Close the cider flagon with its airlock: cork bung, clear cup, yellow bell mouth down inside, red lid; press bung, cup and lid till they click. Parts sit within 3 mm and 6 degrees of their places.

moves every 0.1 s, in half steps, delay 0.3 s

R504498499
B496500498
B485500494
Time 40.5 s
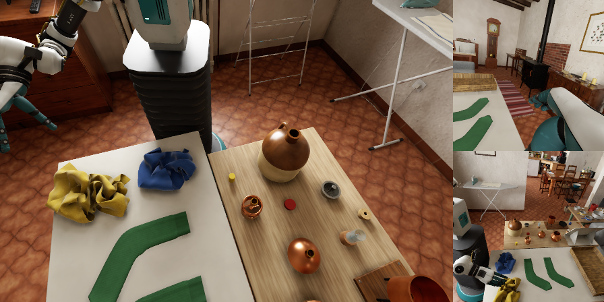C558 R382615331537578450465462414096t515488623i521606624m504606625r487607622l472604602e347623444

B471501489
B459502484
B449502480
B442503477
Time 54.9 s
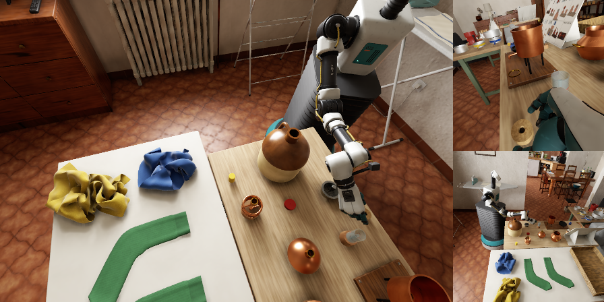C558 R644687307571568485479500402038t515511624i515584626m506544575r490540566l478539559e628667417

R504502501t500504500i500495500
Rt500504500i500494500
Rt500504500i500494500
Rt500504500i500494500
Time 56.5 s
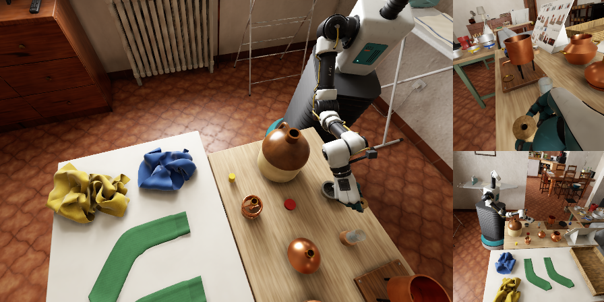C558 R635676314570568480472500404022t515520624i515570625m506544569r490540561l479539555e627671421

R439426548502516500500m500500497r500501498l500501498
R439422548502516500500
R439420548500518500500
R441422551500518500500m500501499r500501499l500501499
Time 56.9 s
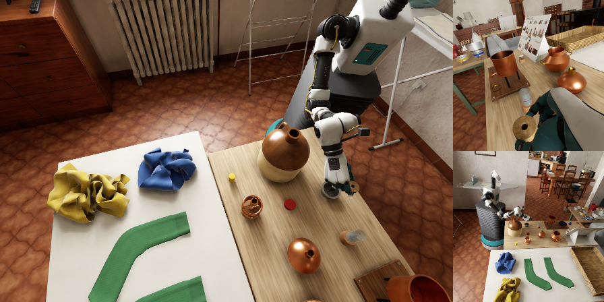C558 R621662324568568472463500407022t515520624i515570625m506544565r490541558l479539553e619675424

R441422551500520500500
R441426551500522500500
R438428554500526500500r499501499l500501500
R435432558500530500500
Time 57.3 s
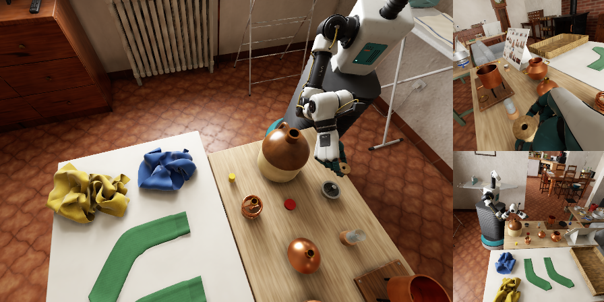C558 R607646333563568464450500413022t515520624i515570625m506544563r490542557l478541551e609674424

R431442559500532500500
R431452561500532500500
R426468566500534500500
R426482566500534500500
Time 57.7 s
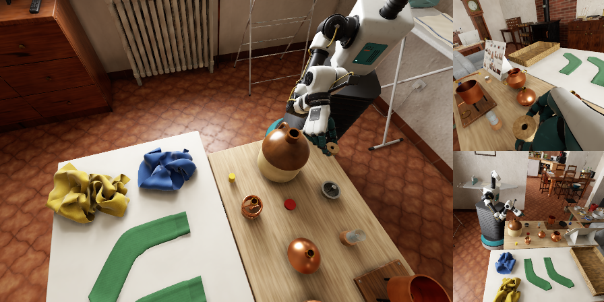C558 R593633344555568451434500425022t515520624i515570625m506545563r490543556l478542551e597671425

R435498558502528500500
R451506546500520500500
R471514529500512500500
R485514516500506500500
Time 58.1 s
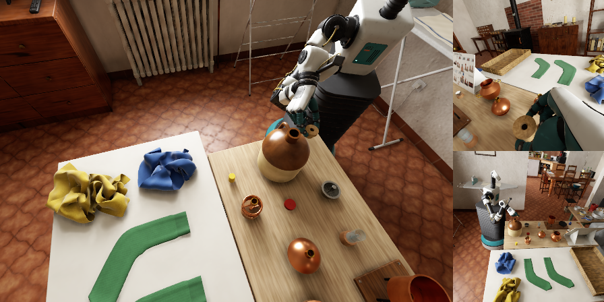C558 R577627356542568440418500443022t515520624i515570625m506545563r490543556l478542551e579668434

R497508506
hold
hold
hold
